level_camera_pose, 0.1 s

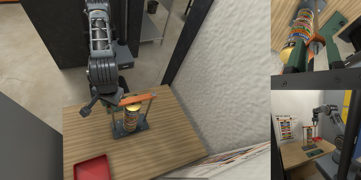R -65 454 244, 1 100 0, -91 1 42, 33. Base. Camera 807, 6 82 57, 100 -8 0
R484613311501600500409501542033 B500500500

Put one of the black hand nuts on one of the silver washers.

R484611311
